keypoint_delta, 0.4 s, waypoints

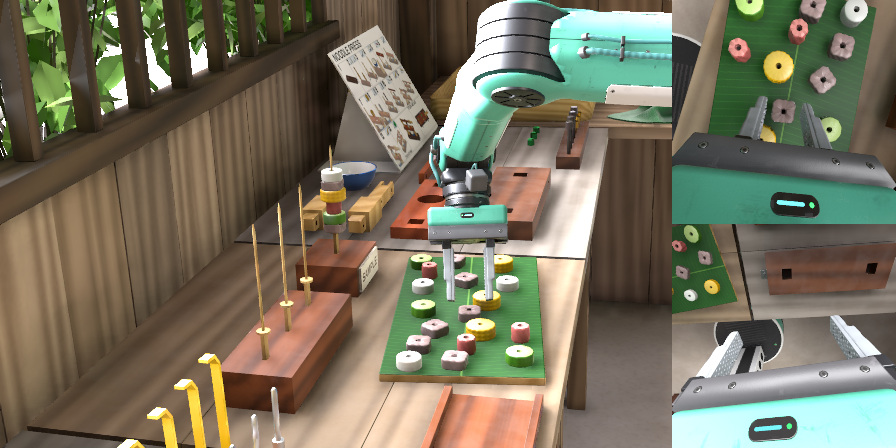R 298 299 1685, 0 100 0, 17 0 99, 110. L 157 556 1301, -4 87 -49, -99 3 14, 42. Camera 608, -2 32 95, 100 6 0

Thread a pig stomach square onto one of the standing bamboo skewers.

R500500500 L502507500497499500496500499
